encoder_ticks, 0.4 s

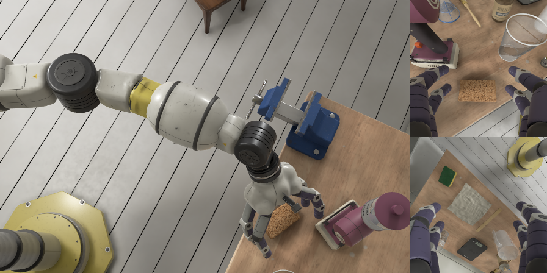R joints 16 124 -10 105 -56 89 97, 448 -754 271, 0 0 -100, 0 100 0, 202, tips 29 -117 235, 29 116 235, -29 116 235, -29 -116 235. L joints 89 -7 -85 34 -73 60 -126, 966 -217 54, 19 -58 -79, -95 -32 1, 162, tips 29 94 234, 29 -94 235, -29 -94 235, -29 94 235. Torso joints 577. Camera 712 -234 1251, 8 27 -96, 96 -28 0
2231,3462,1932,3247,1408,3063,3153,202,29,-117,235,29,116,235,-29,116,235,-29,-116,235,3059,1971,1081,2436,1215,2733,616,162,29,94,234,29,-94,235,-29,-94,235,-29,94,235,577

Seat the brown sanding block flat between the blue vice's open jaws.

2234,3461,1931,3247,1408,3063,3152,202,29,-117,235,29,116,235,-29,116,235,-29,-116,235,3054,1963,1075,2429,1206,2716,621,162,29,94,234,29,-94,234,-29,-94,234,-29,94,234,577
